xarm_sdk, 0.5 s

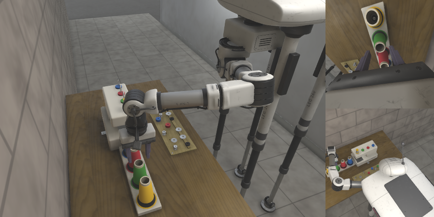R 727 224 156, 1 0 -100, 100 -1 1, 53. Base. Camera 846 795 775, -28 -76 -58, -94 34 0
arm.set_servo_cartesian([726.9, 224.2, 156.3, 179.5, -0.1, 89.4])
arm.set_gripper_position(411)
base.move(0.0, 0.0, 0.0)

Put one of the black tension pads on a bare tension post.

arm.set_servo_cartesian([727.1, 224.5, 160.1, 179.6, -0.1, 89.5])
base.move(-4.5, -2.5, 0.0)
